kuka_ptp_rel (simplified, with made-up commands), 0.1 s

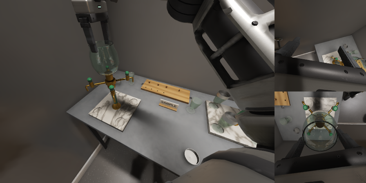R joints 122 0 -107 43 124 -102 164, 526 -30 403, 0 1 -100, -85 53 0, 93. L joints 150 42 -107 97 94 -92 65, 473 234 545, 67 21 -71, 29 -96 0, 110. Torso joints 482. Base. Head -20 43. Camera 118 -28 510, 69 -25 -68, -35 -94 0

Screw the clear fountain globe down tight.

R: PTP_REL {A1 -0.11, A2 -0.22, A3 -0.03, A4 -0.39, A5 -0.03, A6 -0.09, A7 -0.16}
R: GRIP(104.0)
L: PTP_REL {A1 -0.08, A2 0.04, A3 -0.04, A4 -0.07, A5 -0.04, A6 0.07, A7 -0.08}
